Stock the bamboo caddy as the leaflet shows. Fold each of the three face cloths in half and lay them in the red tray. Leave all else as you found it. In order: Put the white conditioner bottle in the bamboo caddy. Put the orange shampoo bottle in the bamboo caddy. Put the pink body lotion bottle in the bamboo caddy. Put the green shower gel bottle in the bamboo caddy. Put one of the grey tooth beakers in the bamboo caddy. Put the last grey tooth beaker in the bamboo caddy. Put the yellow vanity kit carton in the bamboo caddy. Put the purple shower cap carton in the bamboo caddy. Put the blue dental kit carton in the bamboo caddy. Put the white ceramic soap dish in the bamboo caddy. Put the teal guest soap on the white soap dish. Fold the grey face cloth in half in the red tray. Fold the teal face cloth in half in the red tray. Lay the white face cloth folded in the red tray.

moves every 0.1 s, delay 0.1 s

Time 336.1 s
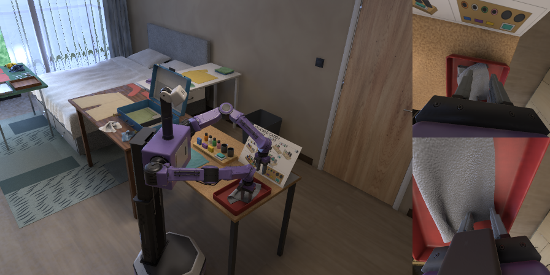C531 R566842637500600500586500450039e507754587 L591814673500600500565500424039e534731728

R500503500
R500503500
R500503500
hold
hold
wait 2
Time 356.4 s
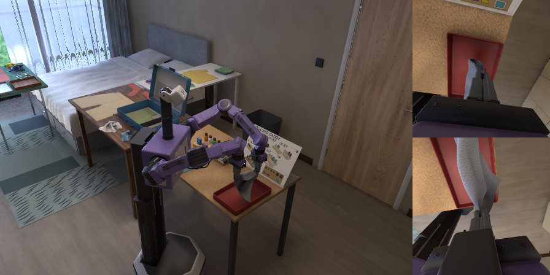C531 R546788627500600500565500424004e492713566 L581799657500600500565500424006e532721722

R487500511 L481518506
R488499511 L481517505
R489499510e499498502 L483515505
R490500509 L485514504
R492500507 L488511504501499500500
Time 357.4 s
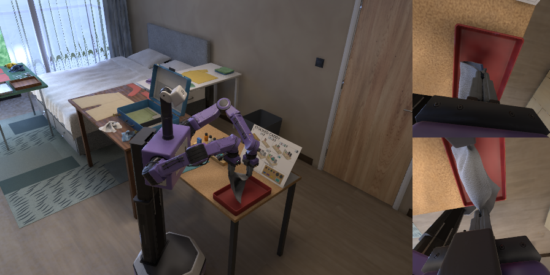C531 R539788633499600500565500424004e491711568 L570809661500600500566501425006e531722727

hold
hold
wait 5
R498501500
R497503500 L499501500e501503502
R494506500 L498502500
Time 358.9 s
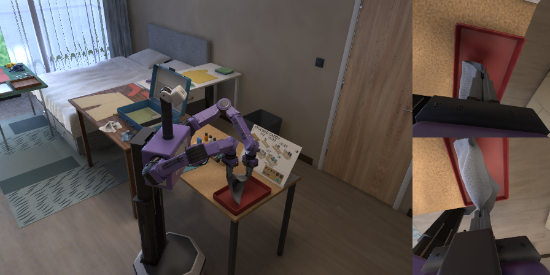C531 R536792634500600500565500424004e491710568 L570811661500600500565500424006e531723728

R488517502e502505498 L496505500
R489517504 L497505500
R490517505 L497504500
R491517507 L497504500
R492517509 L496504500
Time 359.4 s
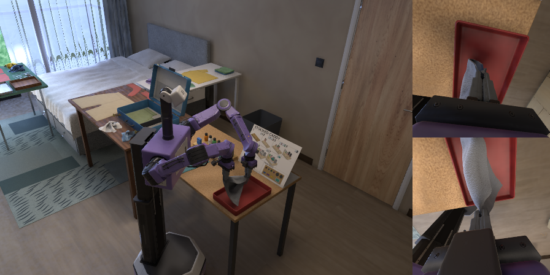C531 R531799635500600500565500424004e492712568 L568813661500600500565500424006e531724728

R494517510 L496505500
R495517511 L496505500
R495517510 L496505500
R496517510 L497504500500500499500
R496517510e508509509 L497504500
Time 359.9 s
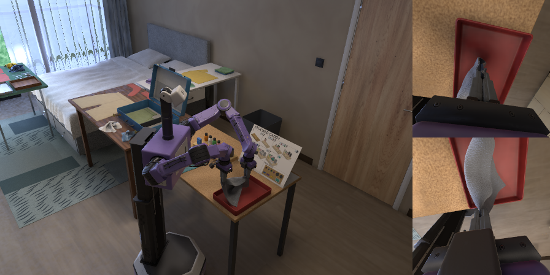C531 R528806639500600500565500424004e494713572 L567815661500600500565500424006e531724728

R496517510 L498505499
R496518510 L499505499
R496518510 L501505498
R496518510 L502505498
R496518509 L503504498
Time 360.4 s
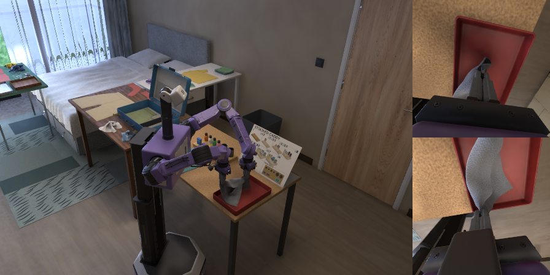C531 R527813643500600500565500424004e497717576 L566817661500600500565500424006e532724728

R497518508 L504503498
R497517508 L504502498
R498515507 L504502498
R498512506
R498508504 L502501499
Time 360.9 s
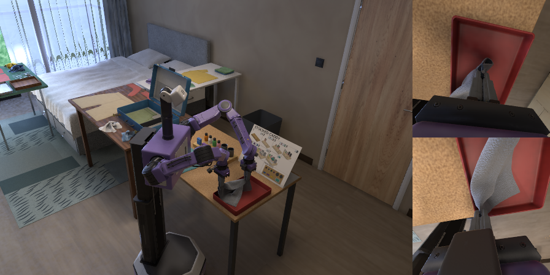C531 R526820647500600500565500424004e499720581 L568818660500600500565500424006e533725726

R499505502
R499502501
hold
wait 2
R501500499 L499500501
R503499497 L499500502
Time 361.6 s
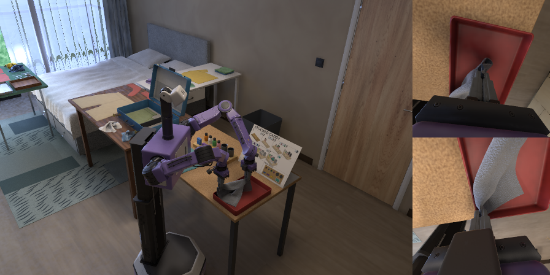C531 R525822648500600500565500424004e500721583 L568818660500600500565500424006e533726726

R505499494e501503493 L498500504500499500500
R507499492 L497500505500498500500
R509499490 L496501507500497500500
R510499489 L495501508500497501500
R512499488500499500500 L494502510500497501500
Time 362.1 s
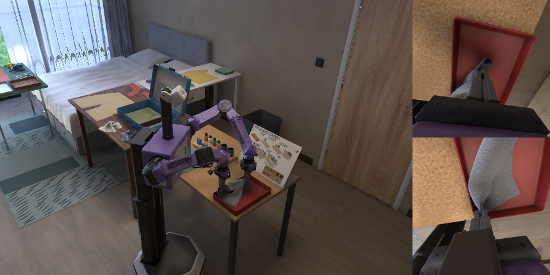C531 R527822645500600500565500424004e500722580 L567819661501600500566500425006e532725727

R512500488 L494501510500497500500
R512502487500498500500 L494502510500497500500
R512503487500497500500 L494501509500497500500
R511505487500496500500 L494501510500497500500
R511506488500495500500 L494501510500497500500e496502510
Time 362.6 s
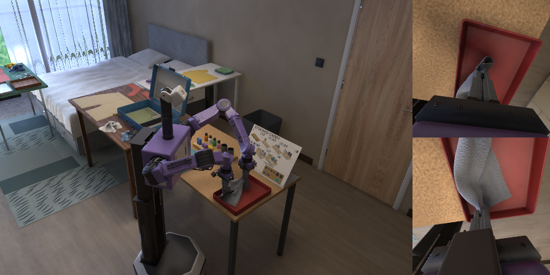C531 R532822640500600500567500426004e500723577 L565819665500600500569500428006e531725731

R510506489500495500500 L494501509500497500500e496503510
R509505491500496500500 L495501508
R507504493500497500500 L496501506501498501500
R505502495500497499500 L498501505
R504501496
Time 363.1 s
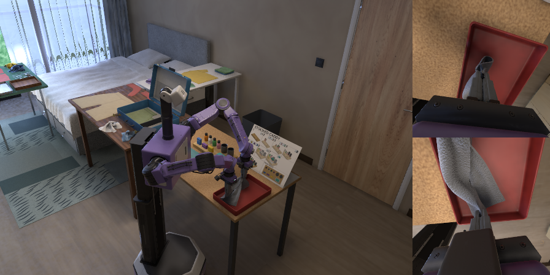C531 R536825636500600500571500430004e501726574 L563820669500600500572500430006e529726735

R502500498 L499500501500499500500
hold
hold
hold
R501501499 L502500499
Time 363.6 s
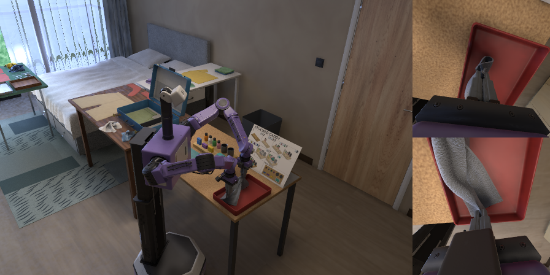C531 R537825635501600500572500431004e501726573 L563820669500600500572500431006e529726735

L504501498
R503502497500500501500 L508501496
R504503496 L510502495
R506504494e502507496 L513502493
R506505493e502507495 L515503492
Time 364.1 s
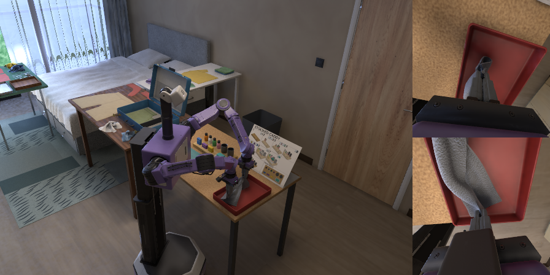C531 R538826634500600500572500431004e501727573 L565820668499600500572501431006e530726734

R507505493e502507496 L517503491
R507505493500501500500e501505497 L518504492499500499500
R507505493e501504498 L518505492
R507505493e501504498 L517505492
R507505494e502506498 L516507492500501499500
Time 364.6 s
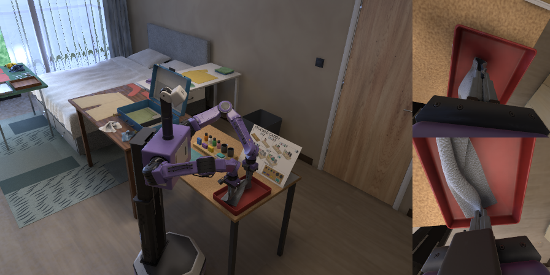C531 R541828632500600500571501430004e502729571 L572822665500600500572500431006e533728729

R507506494499501500500e502507498 L516508493
R507506494e502507499 L516509493500502500500
R507507494 L516509493500502500500
R507507495500501500500 L516509494500503500500
R507508496500502500500 L516510494500503499500
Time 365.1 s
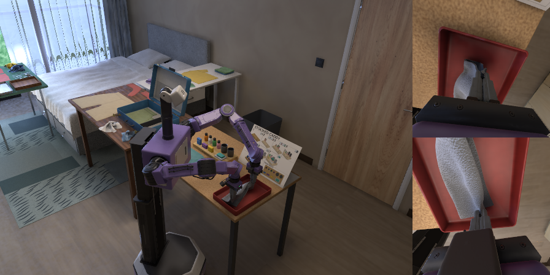C531 R544830629499600500571500429004e502732571 L578825662500600500570500429006e536731723

R506508496 L516511494
R506509496500502500500 L514512494500502499500
R506509496 L514513494500502500500
R506509496500502500500 L513513494
R506509496500502499500 L512514493500502500500
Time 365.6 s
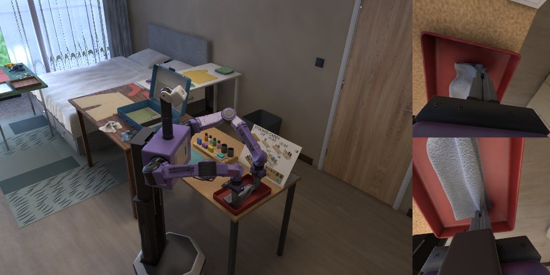C531 R546834627499600500569500428004e503735571 L585830660500600500568500426006e538735718

R506509496500502499500 L511515494
R505509497500502500500 L510516494
R505509497500502500500 L510516495500501499500
R505508497500502500500 L509515495
R505507497500502500500 L508513496
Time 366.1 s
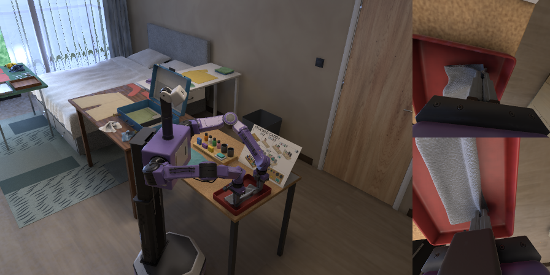C531 R549838626499600500567500426004e504737572 L589837657500600500566500425006e540741713

R504505498500502500500 L507509497500501500500
R503504498 L505507497
hold
hold
hold
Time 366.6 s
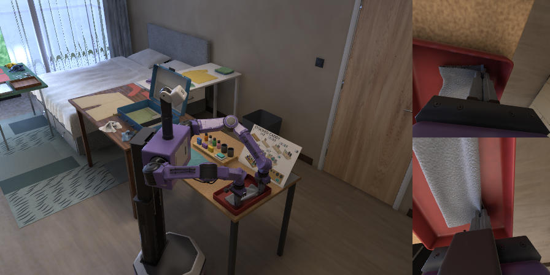C531 R550839625499600500565500424004e504739572 L591840656500600500566500424006e541744709

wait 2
R499499500498501499500 L500498501498500498500
R499496501497501497500 L500496501497500497500
R498492502495500496500 L499492503495500496500e498495517
R497489503493500494500 L498489503494500495500e495493524
R497488502491500493500 L498487504492500493500e494492528
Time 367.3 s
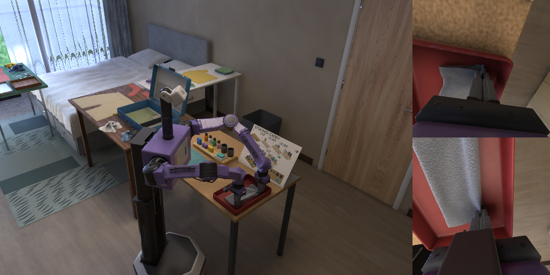C531 R550838626502600498565497424004e504737573 L591839656502600498565497424006e541743712

R497488502490501491500 L497487504490501491500e492490531
R497489502488500490500 L498488504488501490500
R497491502488500490500 L497490503488501490500
R497492502487500490500e495484528 L498491502488500490500
R497493502488500490500e495487527 L498493502488500489500
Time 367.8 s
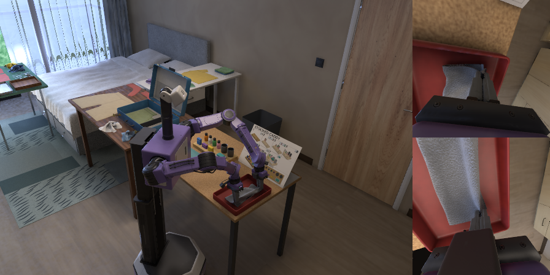C531 R549834627513598484564479426004e503729582 L590834657514598484563479426006e538740724

R498494502488500489500e496492524 L498493502488500489500
R498495502488500489500e498497521 L498494502487500489500
R498495502488500489500e499501518 L498494502487500490500
R497495503488500490500e500504517 L498495503488500490500
R497495502489500491500e500505516 L498496503489500491500
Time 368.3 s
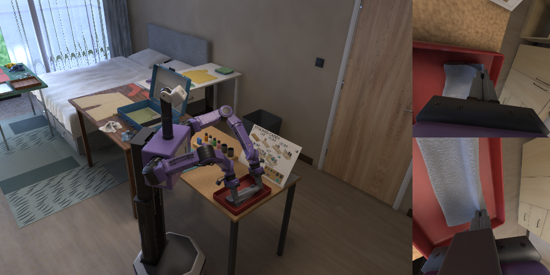C531 R548831627527591468559458431004e502726591 L589831658528591468559458431006e533739735

R498495502490500492500e500504515 L498495502490500492500
R499496501492500493500e500504511 L499496501492500493500
R499497501494500495500e501505508 L499497500494500495500
R499499501496500497500 L499498500
L500499500498500498500
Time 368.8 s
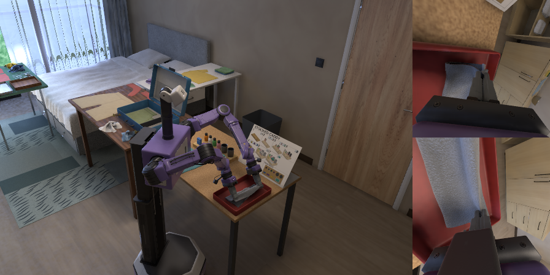C531 R547830628537583457554444437004e502728596 L588830659537582457553443437006e529741743

hold
hold
hold
hold
L498498501501499501500
L495497502503499502500
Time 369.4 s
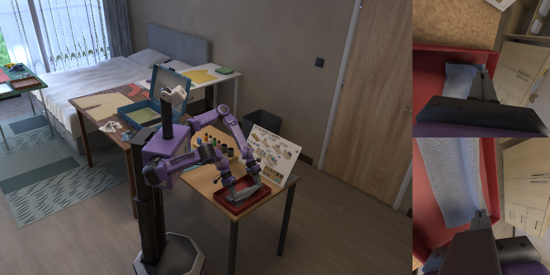C531 R547830629538581456553442438004e502728597 L588830659538581455553441438006e529742744

L492495504505498504500
L489493505506497505500
L485491506508496507500
L482489507509496509500
L480489507510496510500
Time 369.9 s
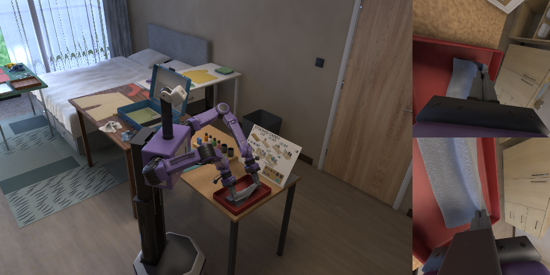C531 R547830629537581456553442438004e502728597 L584827661534586463558450436006e528738744

L479489508511495511500
L478490509511495511500
L477490509511495511500e499487495
R500499500500500499500 L476492509510495511500
L476493509510495511500
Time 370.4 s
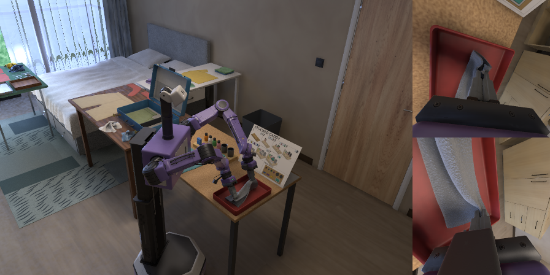C531 R547830629537581456553442438004e502728597 L576823664523595478569468435006e527732742

L476494510509495510500
L476495510509495510500
R500500499 L476495510509495510500
L476495510508495510500
L478495509508496510500
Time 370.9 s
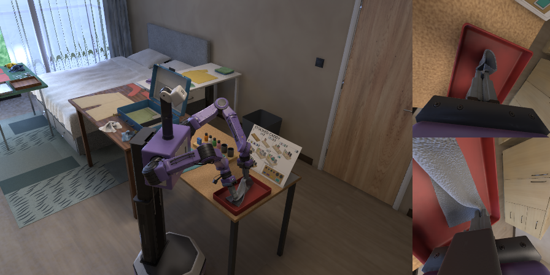C531 R547830629538581456553442438004e502728597 L566821668511599491576486437005e527727740

L480496508507496509500
L484497506505497507500
L488498504504498505500
hold
L497499501502499502500
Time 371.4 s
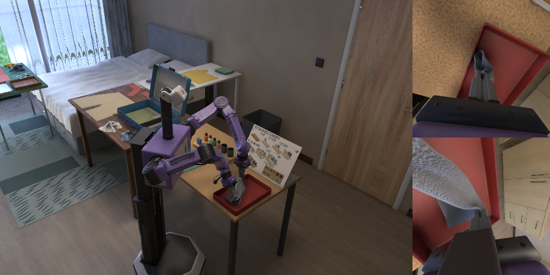C531 R547830628538581456553442438004e502728597 L559819671501600499580499440005e526724738

hold
hold
L499500500
hold
hold
L500500500
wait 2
Re502504497 L502501500499500500500
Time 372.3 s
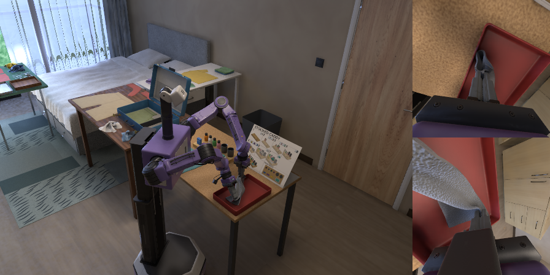C531 R547830628538581456553442438004e502728596 L559819671500600500580500440005e527723737

R500500500499500501500 L505501499499501499500
R500501500e504509493 L509503498499501497500e502505502
R500501500499501502500e504510493 L512504497499501495500
R500502499499501502500e505512492 L516505496498501494500
R500501499498501503500e504511493 L519506495497501492500
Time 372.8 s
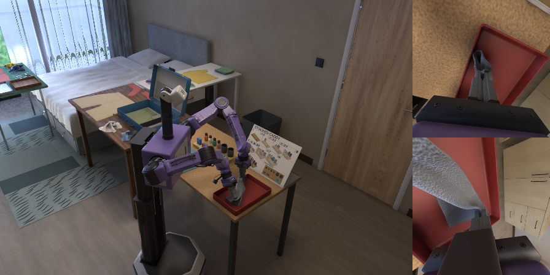C531 R547830629536582455553442438004e503730595 L562820671503600499579497439005e527725737

R500501499498500503500 L521507495496502491500
R500502500498500504500e504512495 L520509495496502490500
R500502500498500503500 L520509494496502489500
R500502500498501503500e504514494 L520510494496502488500
R500501499498501503500 L519510494496502487500
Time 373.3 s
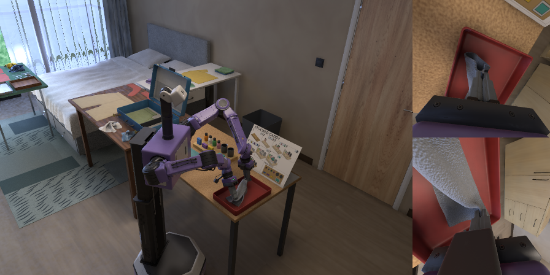C531 R547831628532582453556444439004e504735592 L570824669516599494577484438005e528727737

R500502499498501504500e503513494 L518510494495502487500
R501501499498500504500 L516510494495502487490
R500502500498500504500 L515510494495502488500
R500501500498500503500 L515510494495502488500
R500502500498501503500 L515510494495502488500
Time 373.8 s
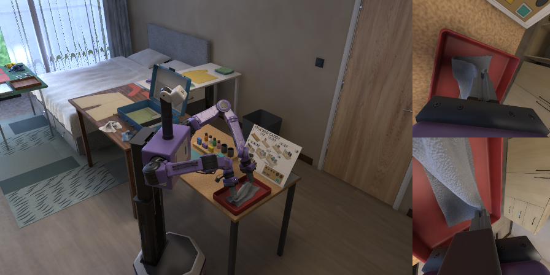C531 R547831628527583451558445440004e505739591 L577828666532594487571467438005e530729737

R500502499499501503500 L513509495496502488500
R500502499499501503500 L511508496497502489500
R500501500499500502500e501506499 L509506497497501491500
R500500500499500502500e501507497 L507504497497501494500
Re501506497 L504502498498501496500
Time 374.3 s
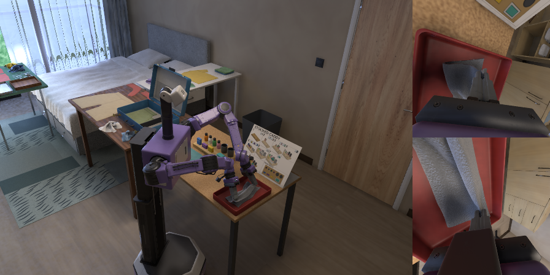C531 R547832628523583449560447440004e506741592 L582832664545587482564454438005e531733737

L502501499
hold
hold
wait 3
R499498500501500501500 L500497500500500501500
R498495501503500501500 L500494500501501503500
